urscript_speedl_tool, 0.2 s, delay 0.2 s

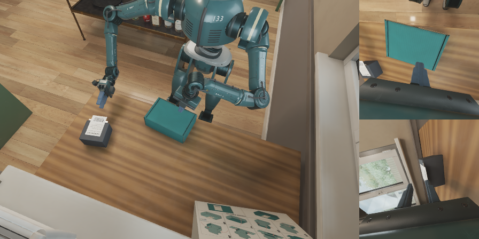R -380 874 595, -16 13 -98, 2 99 13, 32. L 41 786 518, -22 97 2, 86 21 -47, 0. Base. Camera 1722, 4 86 51, 100 -4 0

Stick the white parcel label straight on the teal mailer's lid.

speedl(in_tool([-0.004, 0.006, 0.095, 0.00, 0.00, 0.00]), a=5) # right
rq_move(180) # right
speedl(in_tool([0.000, 0.000, 0.000, 0.00, 0.00, 0.00]), a=5) # left
rq_move(255) # left
set_base([0.000, 0.000, 0.00])
